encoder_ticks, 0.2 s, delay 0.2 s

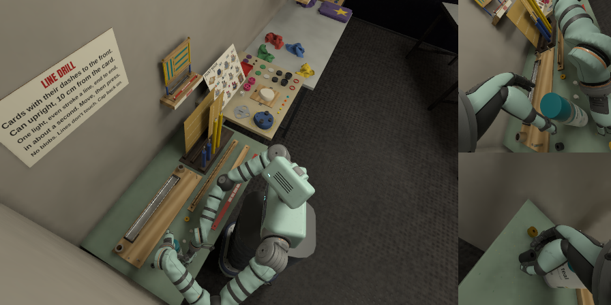R joints 71 -9 -82 56 59 -48 42, 396 251 29, 0 0 -100, 48 88 0, 36, tips 13 15 104, 17 64 105, 3 64 105. L joints 42 51 -12 103 119 -107 5, 481 234 250, -1 0 -100, -37 93 0, 81, tips 13 8 104, 18 -87 105, 4 -87 106. Torso joints 269. Base. Camera 292 486 1481, 1 -55 -84, -98 -17 10
2858,1948,1112,2687,2716,1499,2530,36,13,15,104,17,64,105,3,64,105,2520,2632,1912,3219,3396,828,2105,81,13,8,104,18,-87,105,4,-87,106,269,0,0,2048

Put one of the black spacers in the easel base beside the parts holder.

2860,1941,1094,2669,2720,1522,2526,36,13,16,104,17,63,105,3,63,105,2521,2633,1912,3220,3397,827,2105,81,13,7,104,18,-87,105,4,-87,106,268,0,0,2048
